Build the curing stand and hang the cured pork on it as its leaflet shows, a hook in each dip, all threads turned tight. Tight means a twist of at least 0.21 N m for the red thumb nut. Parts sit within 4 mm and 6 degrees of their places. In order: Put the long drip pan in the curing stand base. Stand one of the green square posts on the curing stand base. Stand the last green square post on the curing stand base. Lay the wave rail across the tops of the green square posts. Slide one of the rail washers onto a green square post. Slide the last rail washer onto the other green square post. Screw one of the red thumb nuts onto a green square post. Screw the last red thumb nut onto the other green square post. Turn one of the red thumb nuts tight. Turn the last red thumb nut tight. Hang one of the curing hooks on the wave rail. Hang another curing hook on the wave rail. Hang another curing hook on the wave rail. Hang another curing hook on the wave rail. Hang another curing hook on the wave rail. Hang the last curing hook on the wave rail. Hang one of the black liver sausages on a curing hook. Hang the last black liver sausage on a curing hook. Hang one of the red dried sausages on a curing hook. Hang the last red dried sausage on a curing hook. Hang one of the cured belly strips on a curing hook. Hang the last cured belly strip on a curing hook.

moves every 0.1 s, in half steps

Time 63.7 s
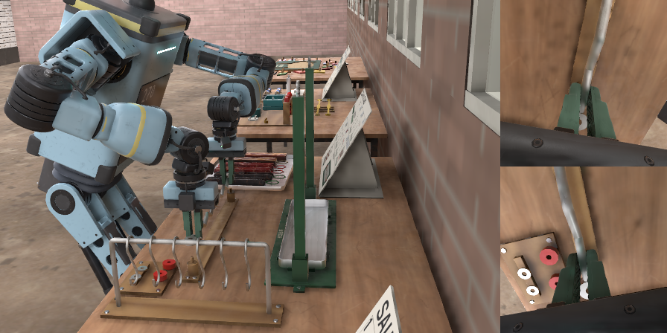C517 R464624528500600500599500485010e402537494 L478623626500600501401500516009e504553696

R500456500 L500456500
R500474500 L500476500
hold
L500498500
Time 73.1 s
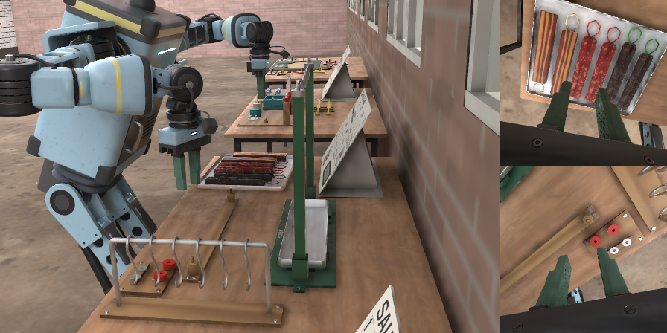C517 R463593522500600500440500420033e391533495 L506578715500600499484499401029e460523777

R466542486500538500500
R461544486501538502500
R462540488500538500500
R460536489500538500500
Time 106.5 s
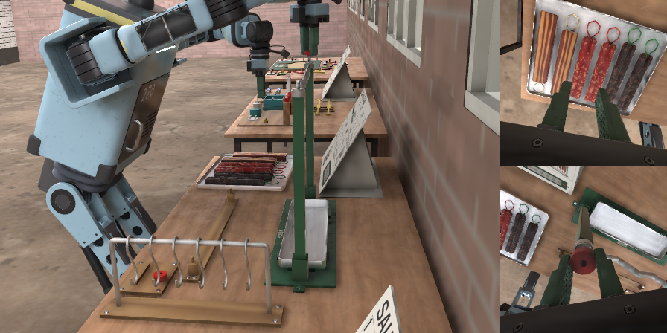C517 R538536624500600500551500414027e484501573 L506578715500600499484499401029e460522777

R500506500
R500508500
R500510500
R500510500
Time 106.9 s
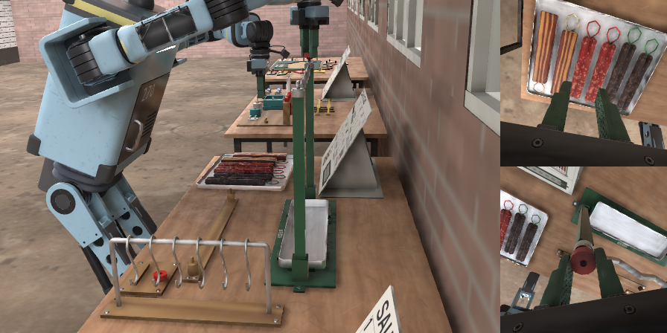C517 R538538624500600500551500414027e484501572 L506578715500600499484499401029e460522777

R500508500
R500506500
R500506500
hold
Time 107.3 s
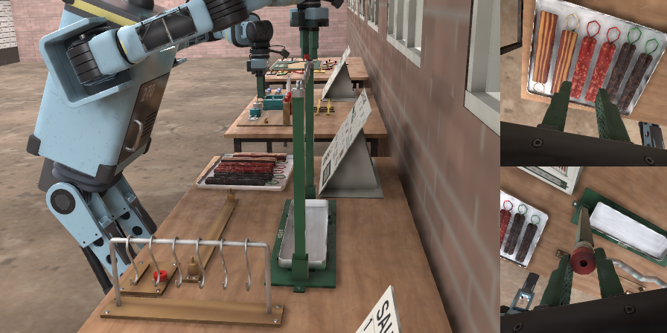C517 R538538624500600500551500414027e484502572 L506577715500600499484500401029e460522777

hold
R502506499501546502500
R500506500501592502500e498492501
R500506500499610503500
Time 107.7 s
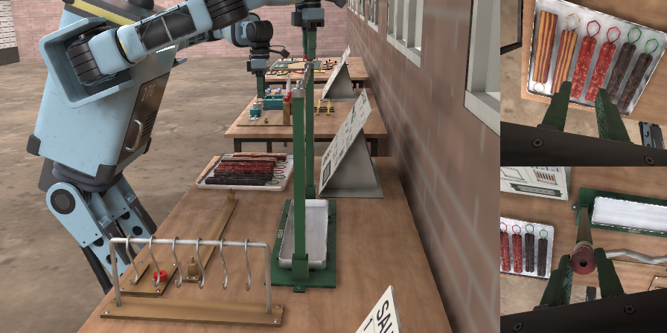C517 R538538624500600500511500401027e484501572 L506577715500600500484500401029e460522777

R500506500499610503500
R500506500501612502500e497490499
R500506500501612502500
R500506500501614502500
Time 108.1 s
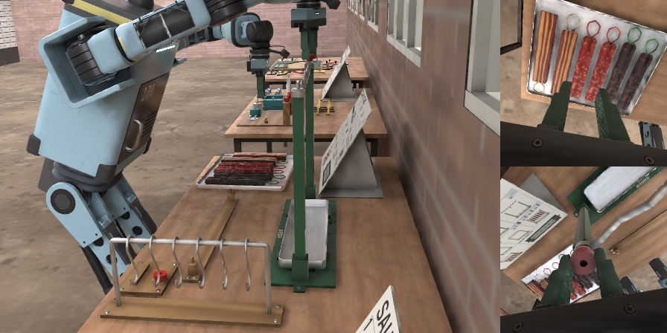C517 R538538624500600500434501424027e483499572 L506578715500600500484500401029e460522777

R501506502501612502500
R501506502501610502500e497490502
R501506502501604502500
R500506500501566502500
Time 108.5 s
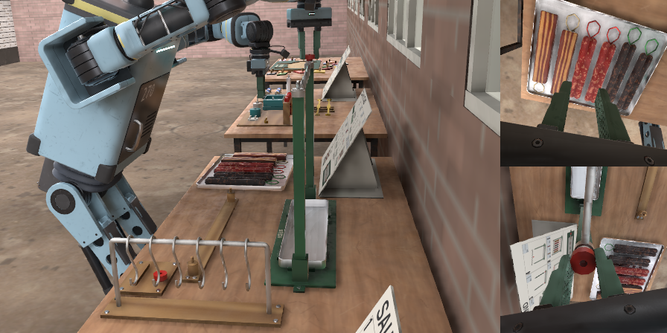C517 R538538625500600500400500490027e482497572 L506578715500600500484500401029e460522777

R500506500501526502500
hold
hold
R500506500501500502513
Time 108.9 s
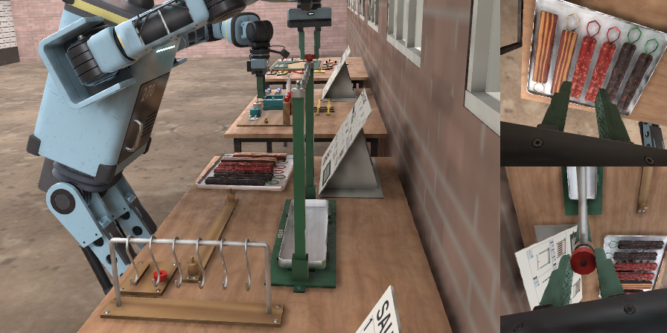C517 R538538624500600500400500495027e482497572 L506578715500600499484500401029e460522777

hold
hold
R501500502500500500500
R498494501
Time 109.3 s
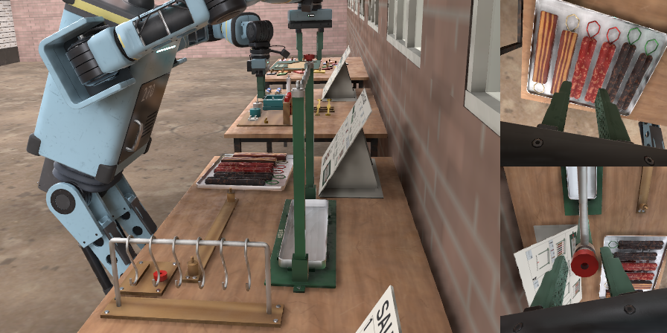C517 R538539625500600500400500495040e482497572 L506577715500600500484500401029e460522777

R496472498500498500500
R492450486500494500500
R471464457500484500500
R452494426500472500500e479486398
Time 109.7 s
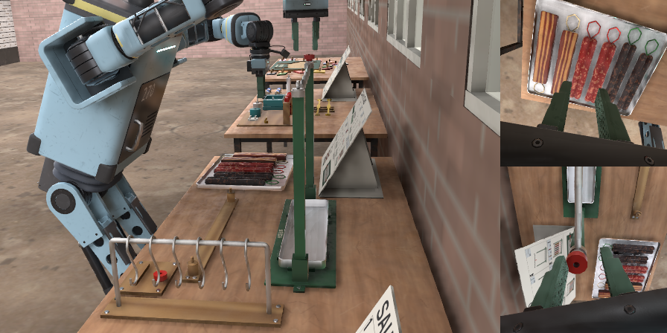C517 R534532619500600500401500487040e480494568 L506578715500600499484499401029e460522777

R442512409500466500500e473496380
R441518407500464500500e468506383
R441524412501464502500e464512391
R439528413499464503500e461520398
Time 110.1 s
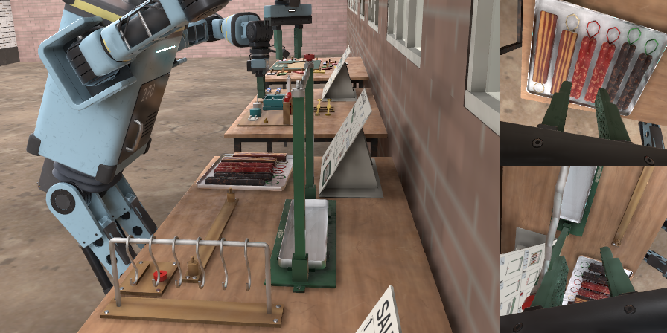C517 R521536599501600500408501461040e473494543 L506577715500600499484499401029e460522777

R438536414499464503500
R438544418499464503500
R440550422500464500500
R441558426500466500500
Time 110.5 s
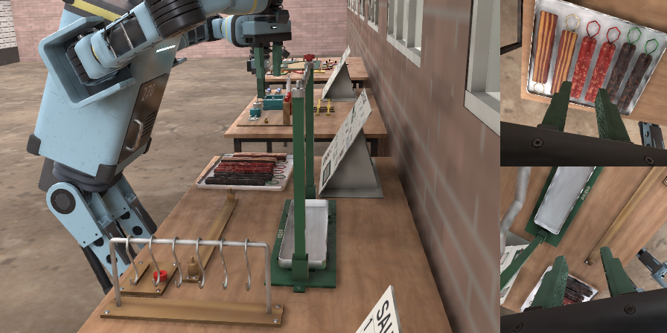C517 R508546582501600500421501438040e463501523 L506578715500600499484499401029e460522777

R442564432499466503500
R442568437499466503500e443538438
R445572440500466500500
R446574442500468500500
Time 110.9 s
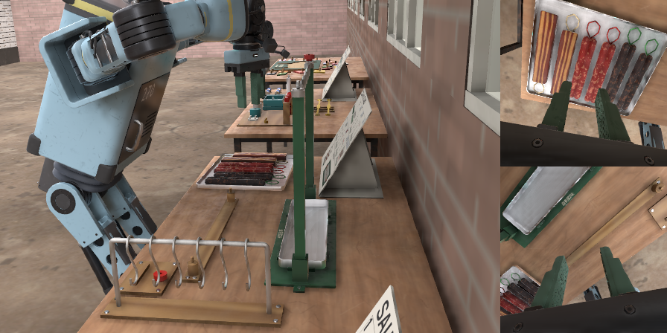C517 R495561569501600500440501420040e450511509 L506578715500600499484499401029e460522777

R446574442501468502500
R446574442501468502500
R447574444500468500500
R446574442500466500500
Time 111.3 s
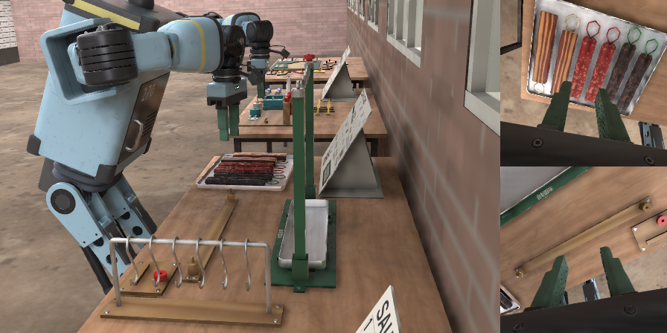C517 R485575558500600500458500409040e435521499 L506577715500600499484499401029e460522777

R445570440500466500500
R445568440500468500500
R445568440500468500500
R445568437500468500500
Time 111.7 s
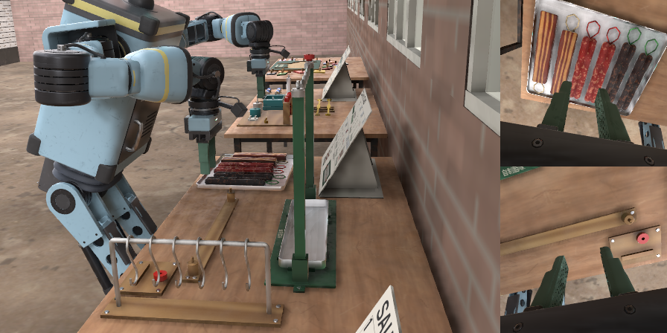C517 R471592543500600500485500401040e415529494 L506578715500600499484499401029e460522777

R444566436499468498500
R443564434499468498500
R444562436500468500500
R446562435500470500500e418504512
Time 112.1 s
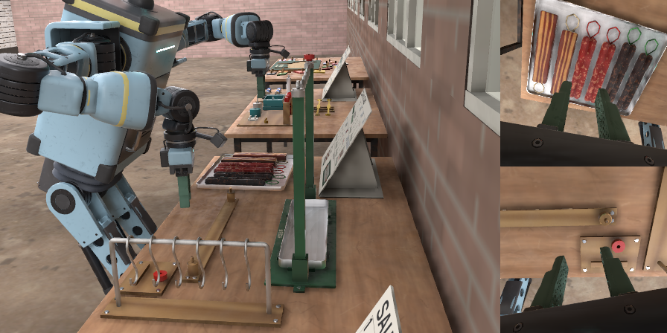C517 R459606529500600500509500400040e394531494 L506578715500600499484499401029e460522777

R445562433500470500500e423504512
R447564436499470498500e433502513
R454572444499474498500e457500510
R465578458500480500500
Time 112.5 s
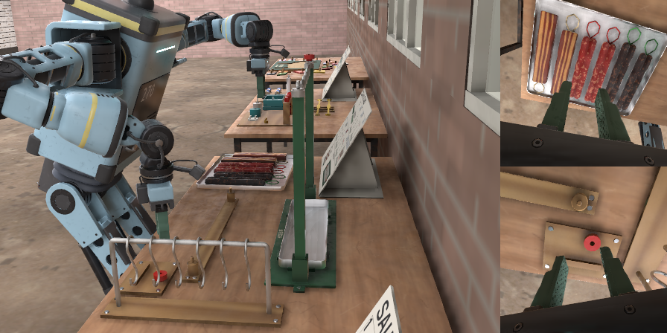C517 R448621516501600500529500404040e381532497 L506577715500600499484499401029e460522777

R480572475498488501500
R491556489
R498532497
R500510500500500500500
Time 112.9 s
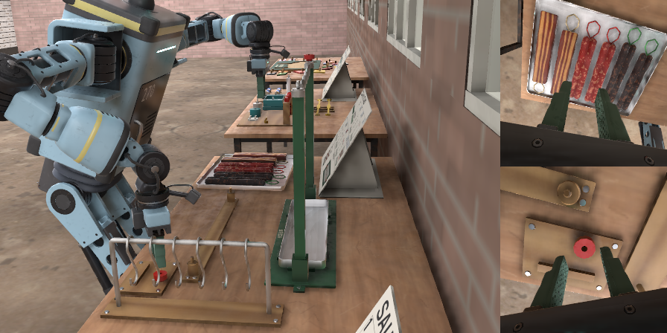C517 R446631514500600499532499405040e385532496 L506578715500600500484500401029e460522777

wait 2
R500500500
hold
R500508500
R499524498
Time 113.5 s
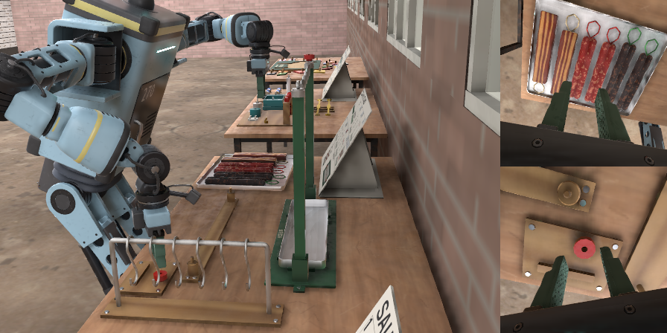C517 R446632514500600499532499405040e385532496 L506578715500600500484500401029e460522777

R499534498
R502534499
R502528499
R500524500
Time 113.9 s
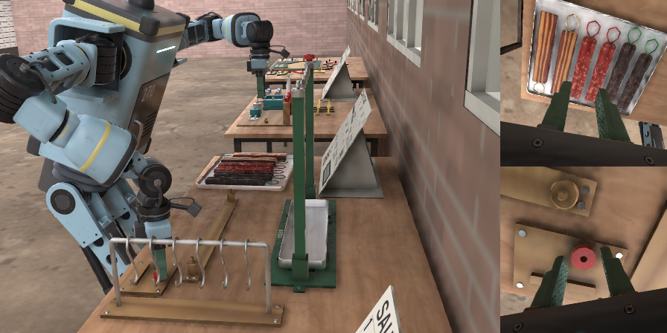C517 R446638514500600499532499405040e390533495 L506578715500600500484500401029e460522777

R497518499
R500508500
hold
hold
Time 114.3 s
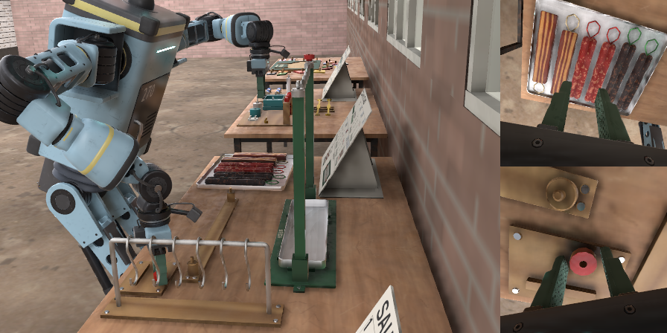C517 R446641514500600499533499405040e392534495 L506578715500600500484500401029e460522777

R500500500500500500460
hold
hold
hold
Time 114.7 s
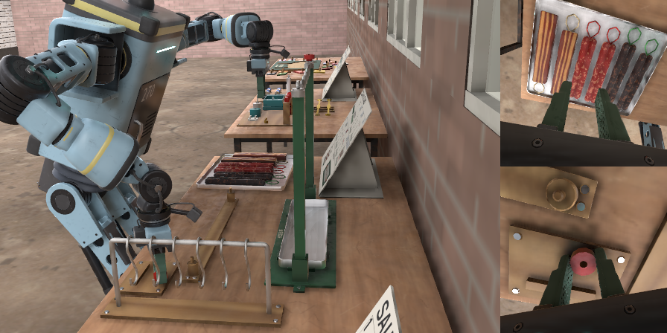C517 R446641514500600499532499405027e392534495 L506578715500600500484500401029e460522777

R500488500
R501468502
R507452507500496500500
R516442518500488500500
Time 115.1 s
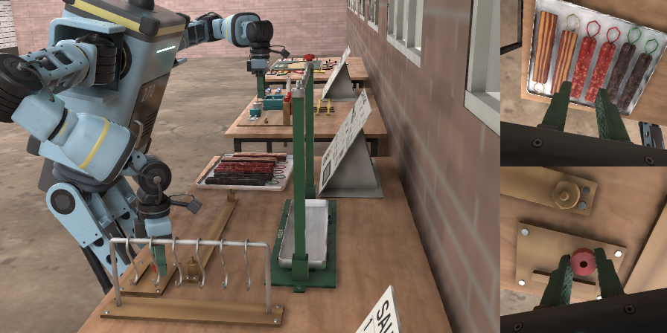C517 R446635514500600499533499406027e388532495 L506578715500600500484500401029e460522777

R520444525500484500500
R522456524500484500500
R516474518500488500500
R508490509
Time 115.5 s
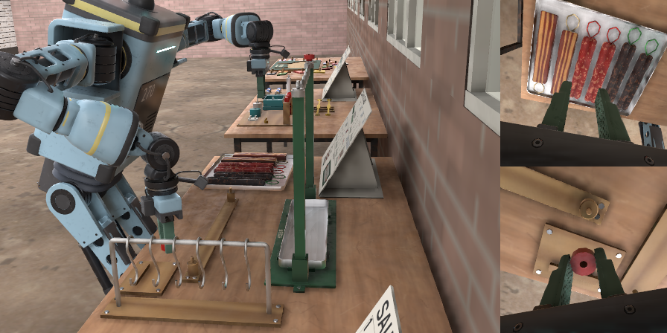C517 R450626519500600499542499409027e388532495 L506578715500600499484499401029e460522777

R502498503
hold
hold
R514482515500490500500 L505484478500492500510
R528462530500480500500 L511466453500486500500
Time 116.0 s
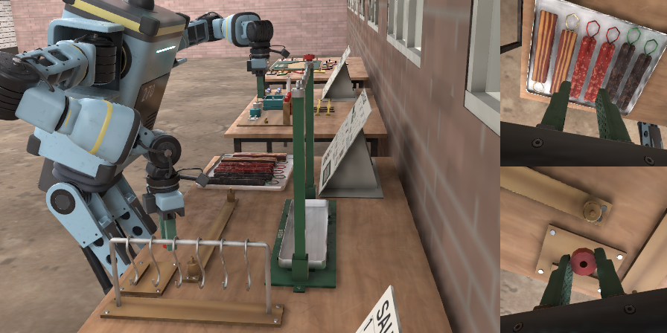C517 R451625520500600499544499410027e389532495 L506577715500600499485499401030e461521776

R541444540500472500500 L518454433502480499500
R547434546500466500500 L523446423500476500500
R550428540500462500500 L524442417500474500500e566448443
R551426530501462502500 L524442417500474500500e560442437
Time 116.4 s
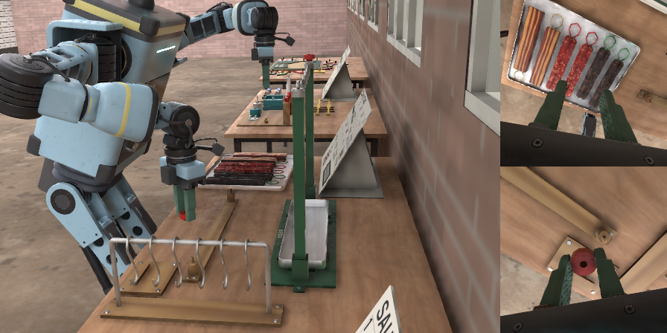C517 R460612529501600499563499422027e397532494 L509567700500600500501500400039e475512766

R553422517501462502500 L524440417499474498500
R554420504500464500500 L527442418499474498500
R556418492500464500500 L527440418499474498500
R556418484500462500500 L528442419500474500500
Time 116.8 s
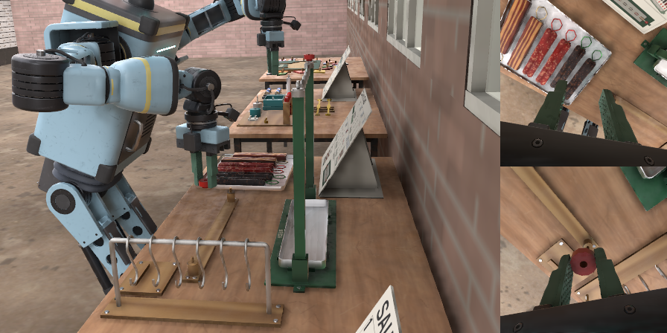C517 R472595531500600500582499443027e406530494 L515554682500600500520500402039e486501750

R555416478500462500500 L531442420500474500500
R555416475500464500500 L532442419500474500500e528456419
R557414474500464500500 L531442417499474498500e523458415
R555414475499464498500e546470507 L531446417499474498500e519462413
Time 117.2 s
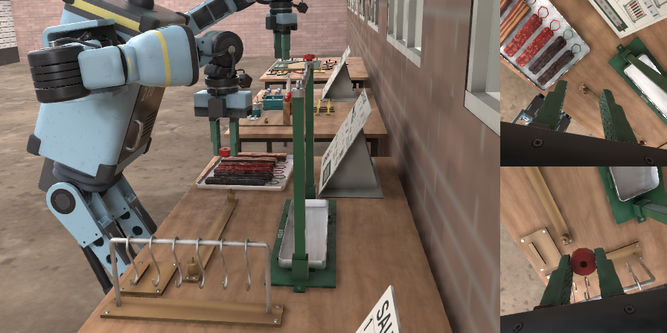C517 R485574526500600500596500471027e415526494 L522539662500600500542500409039e492492732

R554416476499462498500 L530452416499474498500e517470410
R555412478499462498500 L528454412499472498500e513472403
R556414480500464500500 L528462408500472500500e508480399
R557414482500464500500 L527466406500472500500e505486394
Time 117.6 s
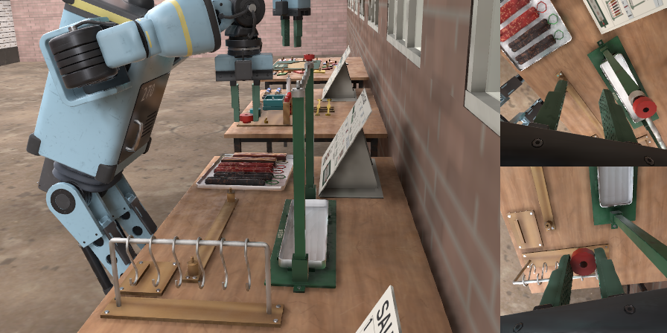C517 R497555521500600500600500499027e426520497 L528529643499600500559500420039e495486711

R555414483498462501500 L528474408499472498500e501492391
R555414483497462499500 L532484415499474498500
R558422483499464498500e554450535 L534504441499482498500
R561434484499468498500e547438539 L533520470499492498500
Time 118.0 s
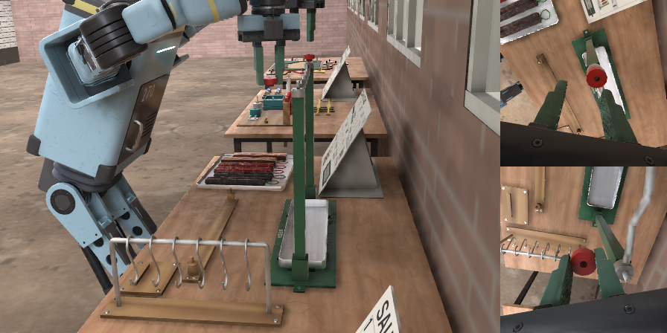C517 R509537517500600500596500526027e439511503 L534526625499600500573500432039e495487689

R556466489499480498500e543454535 L524518493
R550498493499490498500e535480526 L509506499
R529514494e520494514
R511506495e505500504
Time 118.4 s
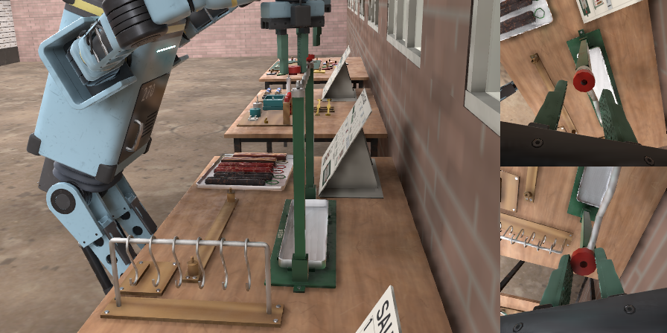C517 R519534515500600500593500536027e446504509 L537528624500600500574500432039e495488687

hold
hold
L501500502
hold
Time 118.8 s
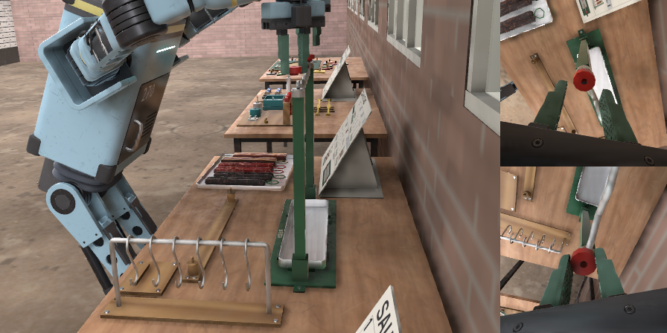C517 R519534515500600500593500536027e446505509 L537528624500600499573500432039e495488687

L503500501
hold
hold
hold
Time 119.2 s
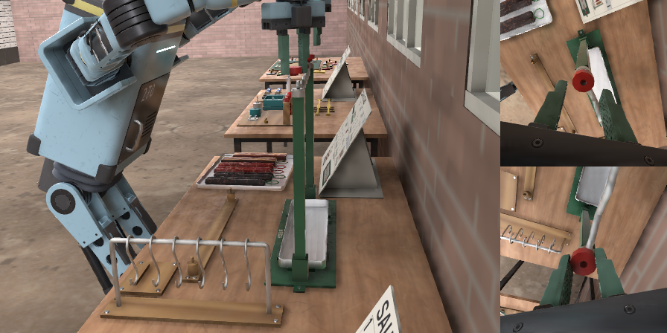C517 R519534515500600500593500536027e447505509 L537528624500600499574500432039e495488687

R503502493 L500510500
R508504486 L500520500
R509506485 L501524502
R507504489 L503522501
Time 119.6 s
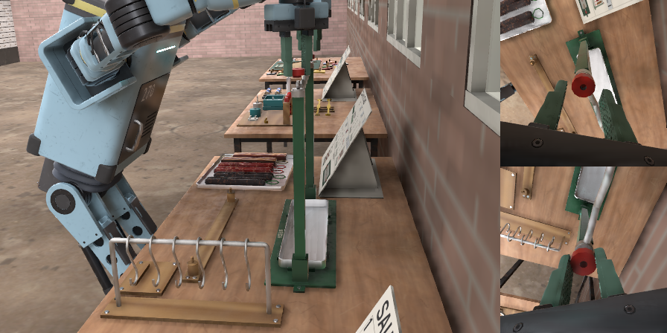C517 R521535512500600500593500536027e447505509 L537532624500600500574500432039e496490688

R503506493 L500520500
R501506497 L500520500
R499508498 L500520500
R500508500 L500518500
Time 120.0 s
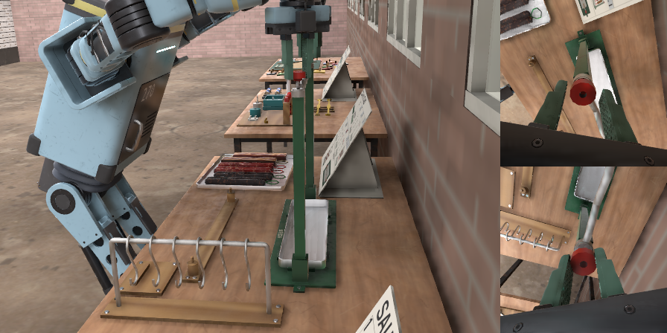C517 R521536511500600500593500536027e447506509 L537536624500600500574500432039e498492689

R500508500 L500510500
R500506500
R500508500
R500508500
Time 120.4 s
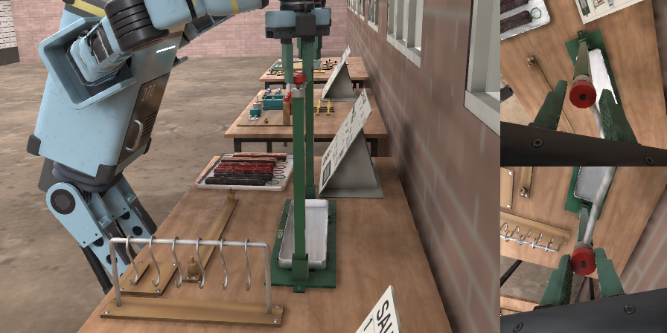C517 R521538511500600500593500536027e447506508 L537537624500600500574500432039e498492689

R500508500
R500508500
hold
R500504500
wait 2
L500500500500500500460
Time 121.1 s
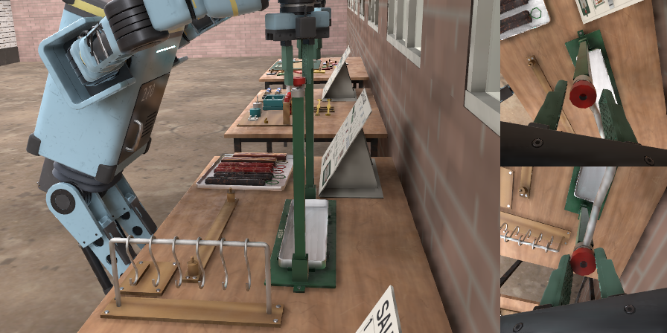C517 R521538511500600500593500536027e447507508 L537537624500600500574500432039e498492689

hold
hold
hold
R500504500500524500500 L502500499500524500500
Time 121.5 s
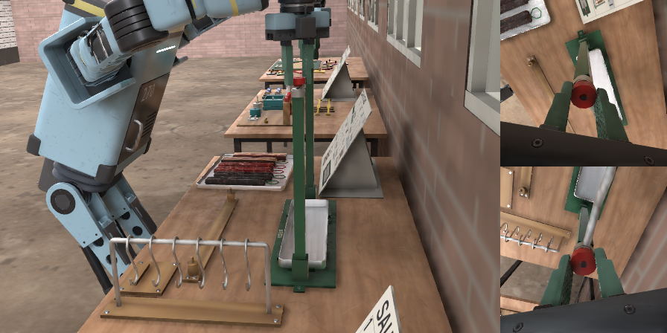C517 R521538511500600500593500536027e447507508 L537537624500600500574500432027e498492690

R500504500500564500500 L502500499500564500500e503504498
R502504499500594500500 L500500500500594500500
R502504499500604500500e498494501 L500500500500602500500
R500504500500606500500 L500500500501604502500
